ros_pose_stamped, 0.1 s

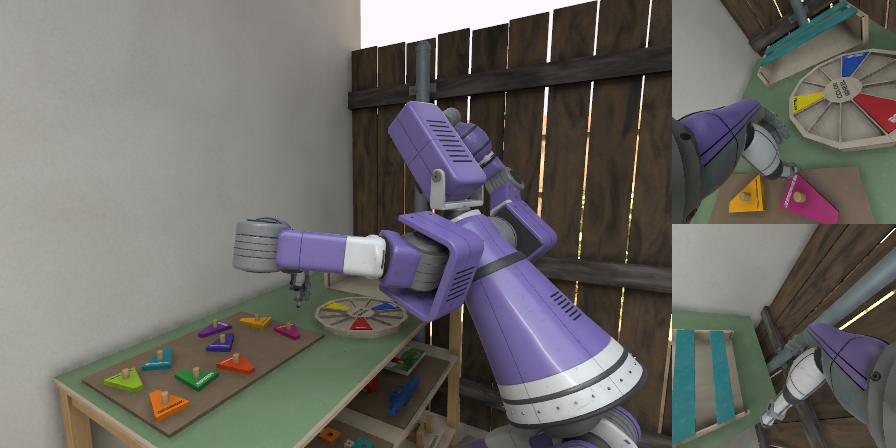R 474 -409 436, 0 0 -100, 87 -50 0, 96, tips 15 -12 123, 21 106 124, 4 106 125, -13 107 122. L 520 168 92, -2 -1 -100, -59 81 0, 39, tips 15 -20 124, 24 -74 125, 6 -73 125, -10 -40 66. Base. Camera -342 800 469, 74 -66 -14, -67 -74 -2
right_pose: {position: {x: 0.4740, y: -0.4089, z: 0.4363}, orientation: {x: 0.865, y: 0.502, z: -0.001, w: 0.001}}
right_gripper: {position: 0.0960}
right_thumb: {thumb_x: 0.0149, thumb_y: -0.0121, thumb_z: 0.1231}
right_index: {index_x: 0.0211, index_y: 0.1057, index_z: 0.1242}
right_middle: {middle_x: 0.0040, middle_y: 0.1064, middle_z: 0.1253}
right_ring: {ring_x: -0.0125, ring_y: 0.1067, ring_z: 0.1216}
left_pose: {position: {x: 0.5203, y: 0.1684, z: 0.0918}, orientation: {x: 0.312, y: -0.950, z: 0.001, w: 0.010}}
left_gripper: {position: 0.0385}
left_thumb: {thumb_x: 0.0151, thumb_y: -0.0201, thumb_z: 0.1243}
left_index: {index_x: 0.0238, index_y: -0.0738, index_z: 0.1252}
left_middle: {middle_x: 0.0063, middle_y: -0.0735, middle_z: 0.1251}
left_ring: {ring_x: -0.0100, ring_y: -0.0402, ring_z: 0.0657}
base: {forward: 0.0000, left: 0.0000, turn_left: 0.000}

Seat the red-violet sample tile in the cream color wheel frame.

right_pose: {position: {x: 0.4741, y: -0.4088, z: 0.4362}, orientation: {x: 0.865, y: 0.502, z: -0.001, w: 0.001}}
right_thumb: {thumb_x: 0.0149, thumb_y: -0.0120, thumb_z: 0.1231}
right_index: {index_x: 0.0211, index_y: 0.1056, index_z: 0.1243}
right_middle: {middle_x: 0.0039, middle_y: 0.1063, middle_z: 0.1253}
right_ring: {ring_x: -0.0126, ring_y: 0.1067, ring_z: 0.1216}
left_pose: {position: {x: 0.5193, y: 0.1774, z: 0.0887}, orientation: {x: 0.164, y: -0.986, z: -0.001, w: 0.010}}
left_gripper: {position: 0.0382}
left_thumb: {thumb_x: 0.0151, thumb_y: -0.0202, thumb_z: 0.1243}
left_middle: {middle_x: 0.0066, middle_y: -0.0732, middle_z: 0.1256}
left_ring: {ring_x: -0.0100, ring_y: -0.0402, ring_z: 0.0658}
base: {forward: -0.0001, left: 0.0000, turn_left: 0.000}
